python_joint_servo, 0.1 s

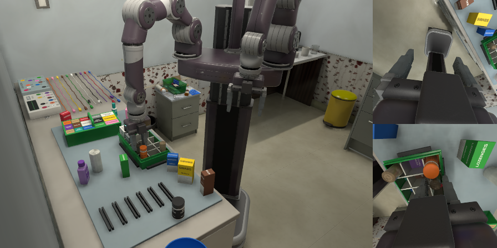R joints 18 48 35 94 8 3 -76, 376 -291 91, 1 1 -100, 77 -64 0, 36. L joints -18 12 22 123 0 23 18, 336 100 299, 0 0 -100, 0 -100 0, 94. Torso joints 869. Base. Camera 1185 134 718, -83 -24 -50, -28 96 2
right.servo_j([0.316, 0.833, 0.618, 1.635, 0.137, 0.050, -1.330])
right.gripper.move(0.036)
left.servo_j([-0.311, 0.212, 0.386, 2.146, -0.002, 0.398, 0.313])
left.gripper.move(0.094)
torso.move(0.869)
base.move(0.000, 0.000, 0.000)

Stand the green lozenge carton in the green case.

right.servo_j([0.316, 0.814, 0.498, 1.755, 0.103, 0.069, -1.291])
left.servo_j([-0.311, 0.194, 0.424, 2.124, -0.002, 0.400, 0.313])
torso.move(0.870)
